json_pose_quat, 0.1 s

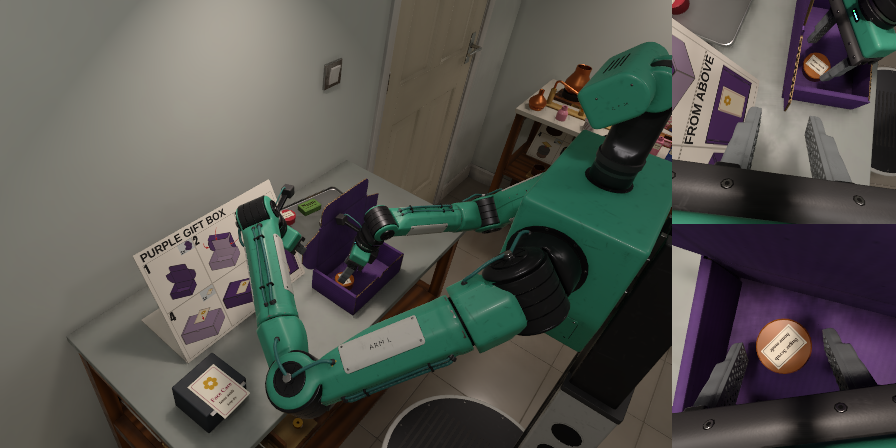R 543 41 61, 31 15 -94, 40 -91 -1, 68. L 606 197 223, 1 -59 -81, -100 0 -1, 40. Base. Camera 16 889 1082, 43 -63 -65, -78 -62 9
{"right": {"position": [0.543, 0.041, 0.061], "rotation": [0.042, -0.963, -0.203, -0.172], "gripper": 0.068}, "left": {"position": [0.606, 0.197, 0.223], "rotation": [0.216, 0.670, -0.674, 0.223], "gripper": 0.040}, "base": [0.000, 0.000, 0.000]}

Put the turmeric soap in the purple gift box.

{"right": {"position": [0.539, 0.018, 0.102], "rotation": [0.052, -0.965, -0.188, -0.174]}, "left": {"position": [0.606, 0.197, 0.224]}}
